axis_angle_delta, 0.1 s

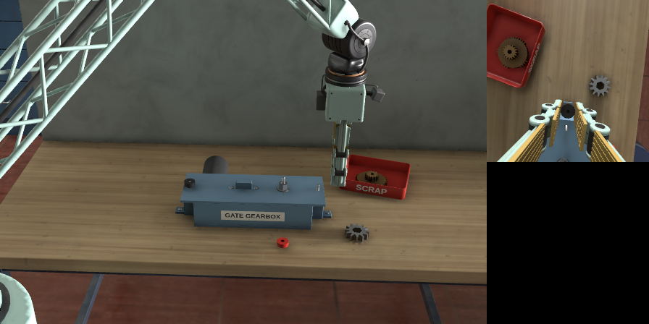R 551 -697 122, 1 -2 -100, -100 5 -1, 25. Base. Camera -731 -521 884, 87 3 -50, 4 -100 1

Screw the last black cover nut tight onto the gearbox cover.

position: 0.0 3.4 1.1; rotation: 0.19 0.11 0.98 5.1; gripper: 2.2
base: 0.0 0.0 0.0
